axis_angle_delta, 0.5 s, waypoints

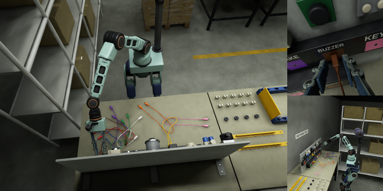R 728 -294 192, 74 1 -67, 1 -100 0, 34. Base. Camera 993 -42 1164, -53 2 -85, 9 100 -3

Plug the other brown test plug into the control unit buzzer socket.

position: -8.1 1.1 3.5; rotation: -0.08 0.69 0.72 13.1; gripper: 7.4
base: 0.0 0.0 0.0
